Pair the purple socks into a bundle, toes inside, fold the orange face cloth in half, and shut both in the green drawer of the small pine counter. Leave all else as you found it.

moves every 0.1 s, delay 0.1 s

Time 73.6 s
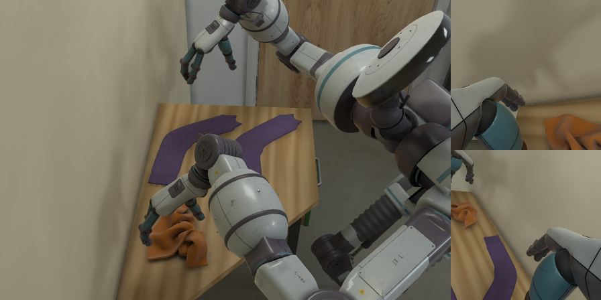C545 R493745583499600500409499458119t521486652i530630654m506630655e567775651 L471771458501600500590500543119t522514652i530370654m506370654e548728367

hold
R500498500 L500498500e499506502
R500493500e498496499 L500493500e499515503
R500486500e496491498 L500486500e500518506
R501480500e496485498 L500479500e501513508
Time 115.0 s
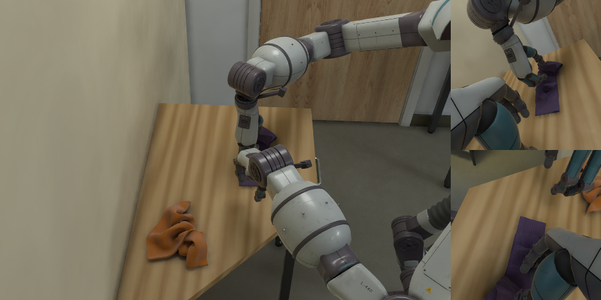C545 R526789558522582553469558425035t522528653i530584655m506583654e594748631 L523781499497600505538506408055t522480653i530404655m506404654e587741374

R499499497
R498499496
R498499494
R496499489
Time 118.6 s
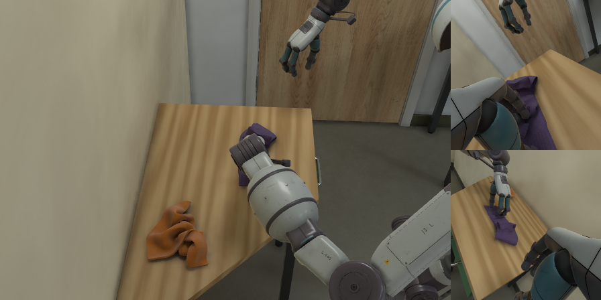C545 R566767619500600500413500451040t522528653i530589654m505588654e682666675 L525799532500599511497511401053t522479653i529406655m506406654e574754402

L500505501t500495500i500505500m500505500
L500505503t500495500i500505500m500505500
L500505503i500505500m500505500
L500505503t500495500i500505500m500505500
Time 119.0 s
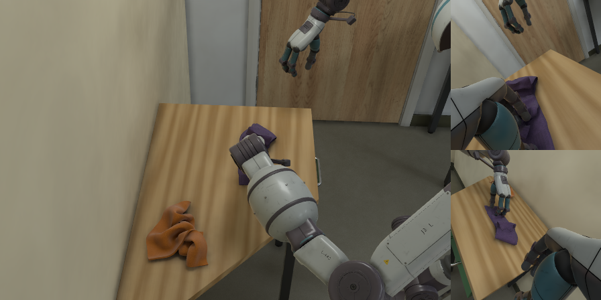C545 R566767619500600500413500451040t522528653i530589654m505588654e682666675 L525800533500599511497511401044t521476653i530412655m506411654e574754403

L500504503t500495500i500505500m500505500
L500504504t501495500i500505500m500505500
L500504504t501495500i500505500m500505500e499500501
L500504503t501495500i500505500m500505500
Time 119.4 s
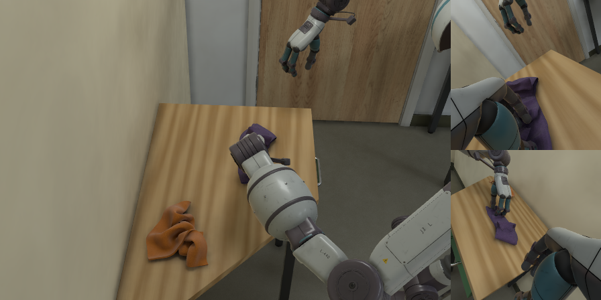C545 R566767619500600500413500451040t522528653i530589654m505588654e682666675 L525800534500599511497511401032t521471653i530418655m506417655e574755404

L500504503t500495500i500505500m500505500
L500504503t500495500i500505500m500505500
L500504503t500495500i500506500m500505500
L500504502t500495500i500505500m500505500
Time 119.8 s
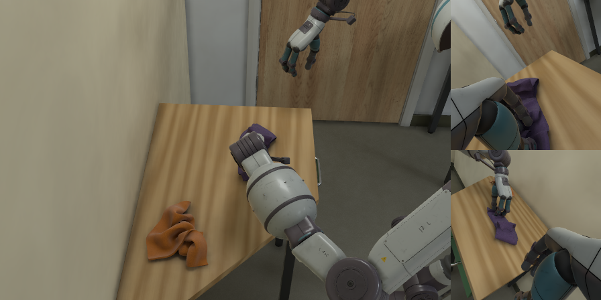C545 R566767619500600500413500451040t522528653i530589654m505588654e682666675 L525800535500599512497512401021t521465653i530424655m506423655e573754404

L500504502t500494500i500506500m500505500
L500504502t500494500i500506500m500506500
L500504502t500494500i500506500m500506500
L500504502t500494500i500507500m500506500
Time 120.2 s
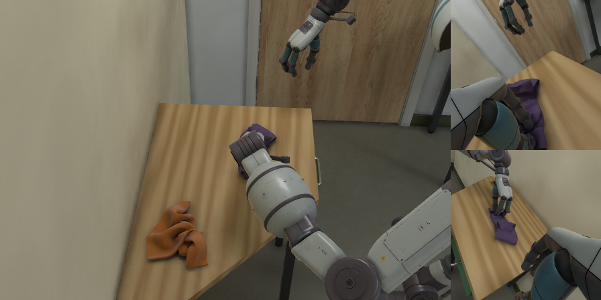C545 R566767619500600500413500451040t522528653i530589654m505588654e682666675 L525800537500599512497512401009t521459654i530431655m506429655e573755405

L500504502t500494499i500507499m500506499
L500504502t500493499i500507498m500506499
L500504502t500493500m500506500
L501504502t500498500i500502500m500506500
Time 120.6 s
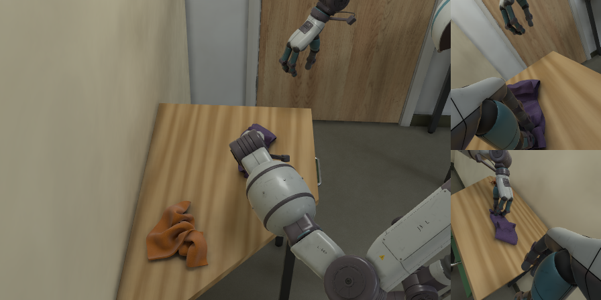C545 R566767619500600500413500451040t522528653i530589654m505588654e682666675 L525800538500599512497512401000t521456654i530436655m506434655e573755406

L501504502t501488496i499507497m500503498
L500505502t503476492i499515495m501507496
Lt504466487i498520491m501510494
L501500505497500500500
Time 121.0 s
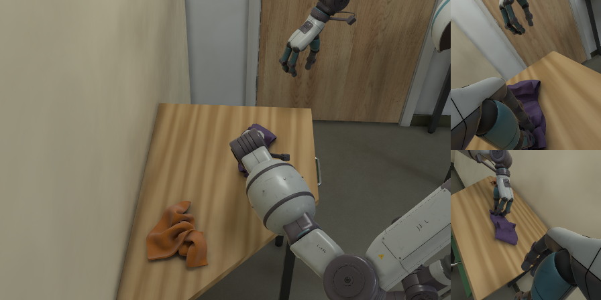C545 R566767619500600500413500451040t522528653i530589654m505588654e682666675 L526800539500599512498512401000t521455654i530438654m505437654e572755407

L503489516491500500500t504468487
L504479527485500500500
L504472532482501500500
L505472534481502501500i496514493
